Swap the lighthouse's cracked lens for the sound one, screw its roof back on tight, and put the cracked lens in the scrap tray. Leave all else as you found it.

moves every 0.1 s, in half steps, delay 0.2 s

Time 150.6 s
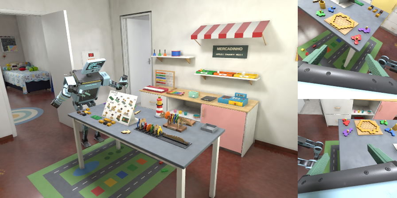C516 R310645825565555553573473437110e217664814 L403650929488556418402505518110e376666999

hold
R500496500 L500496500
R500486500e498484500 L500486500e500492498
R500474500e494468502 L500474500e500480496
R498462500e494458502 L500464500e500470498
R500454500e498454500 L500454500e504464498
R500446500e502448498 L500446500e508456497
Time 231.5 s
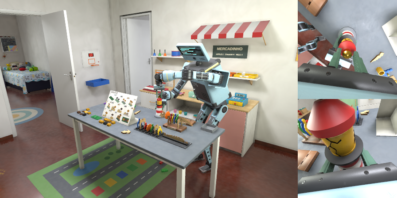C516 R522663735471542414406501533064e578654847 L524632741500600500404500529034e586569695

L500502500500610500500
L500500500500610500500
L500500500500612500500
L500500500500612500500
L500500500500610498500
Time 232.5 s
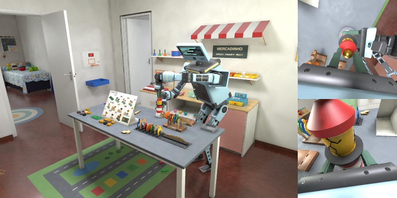C516 R522663735471542414406501533063e578654847 L524632741500600501573500569034e585575694

L500500500500612498500
L500500500500612498500
L500500502500610500500e500498500
L500500500500610500500
L500500500500612500500
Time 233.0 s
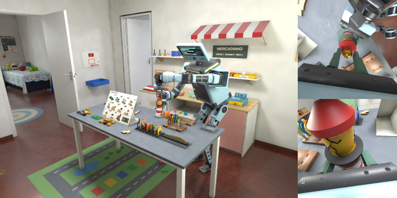C516 R522663735471542414406501533063e578654847 L524632741500600501596500472034e585576694

L500502500500612498500
L500500500500612498500
L500500500500584500500
L500500500500542500500
hold
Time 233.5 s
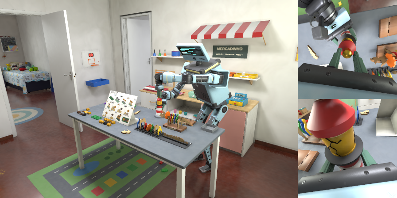C516 R522663735471542414406501533063e578654847 L524632741500600501530501405034e585577693

hold
L500500500500498500466
hold
hold
hold
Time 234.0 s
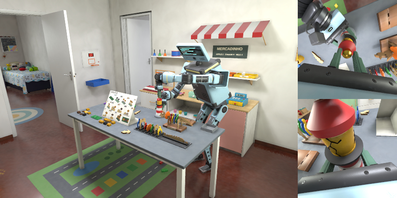C516 R522663735471542414406501533063e578654847 L524632741500600501526501403025e585577694

L500500498500492500500
L500500498500458500500
L500500498500418500500
L500500498500400500500
L500500498500396502500
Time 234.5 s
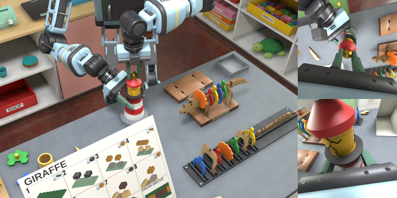C544 R499743499576542451445501416063e404734581 L494712503499600500595501532024e554658551

L502500499497396499500
L502500499500396500500e498486501
L502498499500396500500
L502498499500396500500
L502498499499398498500
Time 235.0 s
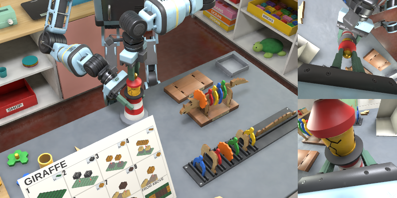C544 R499743499576542451445501416063e404734581 L494712503499600500527500596024e554655551

L502498499499398498500
L500498500498396501500
L502498499498398501500
L501498497499398498500
L501498497499398498500
